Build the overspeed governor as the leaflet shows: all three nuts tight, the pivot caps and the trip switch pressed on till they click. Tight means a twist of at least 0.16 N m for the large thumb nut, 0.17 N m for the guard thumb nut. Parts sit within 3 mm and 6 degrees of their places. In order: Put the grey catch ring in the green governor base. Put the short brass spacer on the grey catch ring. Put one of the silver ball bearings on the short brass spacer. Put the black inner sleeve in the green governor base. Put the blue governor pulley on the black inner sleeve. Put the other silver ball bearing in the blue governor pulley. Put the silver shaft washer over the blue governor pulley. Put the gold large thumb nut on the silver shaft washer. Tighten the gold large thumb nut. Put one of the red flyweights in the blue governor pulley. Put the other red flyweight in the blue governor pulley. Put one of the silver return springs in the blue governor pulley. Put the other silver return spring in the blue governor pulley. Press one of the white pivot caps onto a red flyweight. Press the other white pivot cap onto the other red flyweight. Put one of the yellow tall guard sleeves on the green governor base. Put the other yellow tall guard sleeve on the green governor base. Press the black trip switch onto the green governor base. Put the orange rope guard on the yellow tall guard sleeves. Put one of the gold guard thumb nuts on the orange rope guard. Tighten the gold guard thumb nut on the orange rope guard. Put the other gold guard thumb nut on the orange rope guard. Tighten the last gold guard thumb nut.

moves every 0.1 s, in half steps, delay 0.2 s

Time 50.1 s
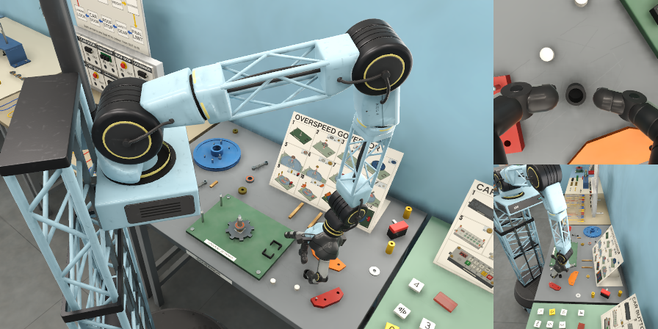C541 R546775446467594493478500597033t500471658i530625657m500527661r470624657e563595442

R504518502
R505536504
R503542503
R503534503
R500518500
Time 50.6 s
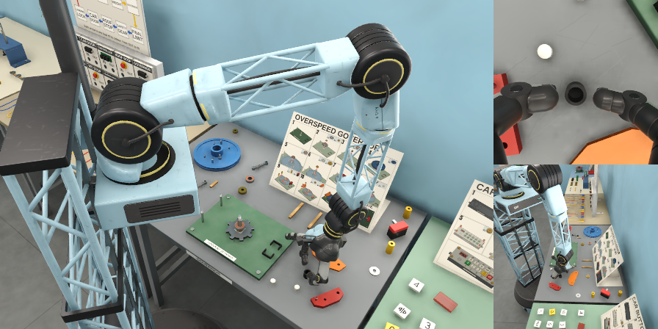C541 R547779446467594493478500598033t500471658i530625657m500527661r470624657e564599442

hold
Rr500498502
R500500500r500500501
hold
Rt500503500m500496500
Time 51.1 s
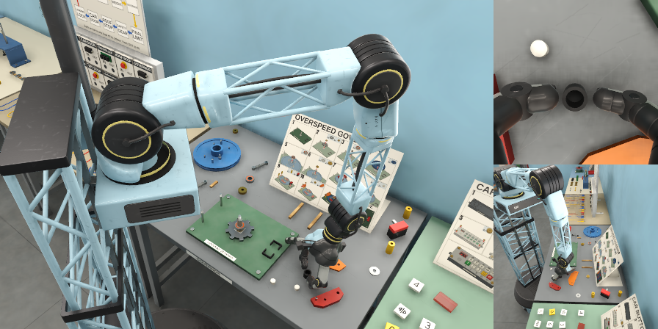C541 R547783446467594493478500598033t500471658i530625657m500527661r470624657e564603442

Rt500505500m500494500
hold
Rt500504500m500494500
Rm500494500
Rt500499499m500498499
Rt500501498i500498502m500496497r500498501
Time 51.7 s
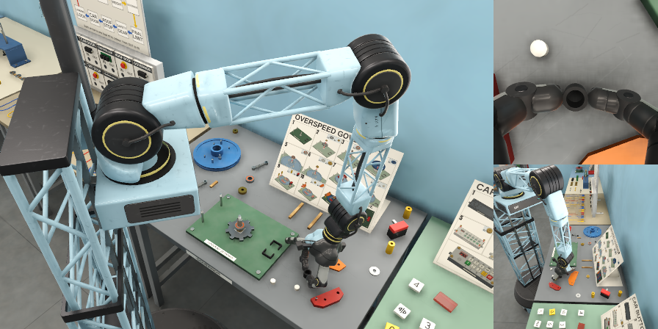C541 R547783446467594493478500598021t500476658i530625657m500521661r470625657e564603442

Rt500504497i500493506m500492495r500495505
Rt500506496m500489494r500493506
Rt500506497i500492506m500490495r500493506
Rt500507498i500492506m500489496r500492506
R500502500497500501500i500492506r500492506
